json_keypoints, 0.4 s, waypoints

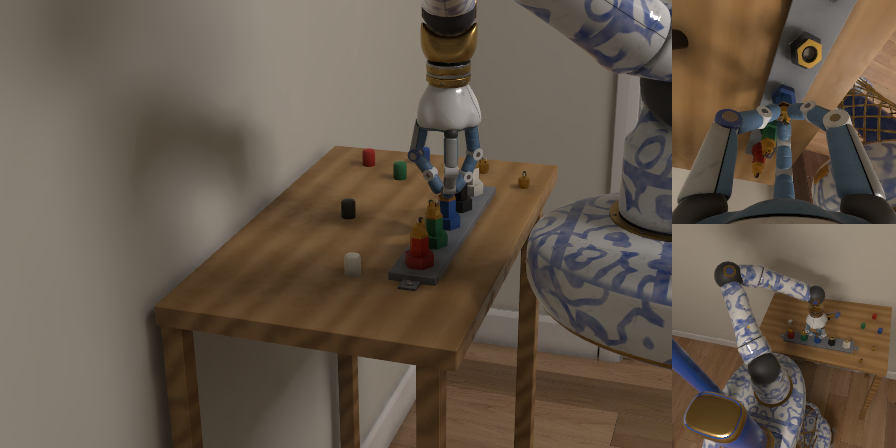R 376 -106 71, 0 0 -100, -99 14 0, 10, tips 0 -13 145, 12 6 144, -11 6 144. Base. Camera -12 1306 625, 34 -86 -38, -93 -35 -3
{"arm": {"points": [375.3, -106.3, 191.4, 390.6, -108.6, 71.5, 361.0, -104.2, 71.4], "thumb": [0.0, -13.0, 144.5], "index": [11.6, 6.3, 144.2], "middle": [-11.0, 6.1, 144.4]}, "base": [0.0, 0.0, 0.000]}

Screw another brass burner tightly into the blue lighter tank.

{"arm": {"points": [374.5, -105.0, 190.3, 381.8, -113.1, 70.4, 368.2, -98.4, 70.2], "thumb": [0.0, 0.8, 136.8], "index": [-7.4, -3.9, 132.2], "middle": [7.5, -5.1, 131.6]}, "base": [0.0, 0.1, 0.000]}
